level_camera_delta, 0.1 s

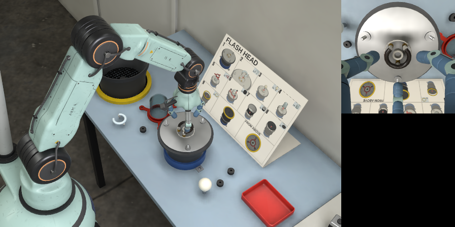R 51 1218 1051, -1 100 -1, -9 1 100, 66, tips 0 -41 147, 35 20 146, -35 20 146. Base. Camera 1408, 0 75 66, 100 0 0

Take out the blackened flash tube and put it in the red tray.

R500522499500500500499t500502500i498499500m502499500 B500500500
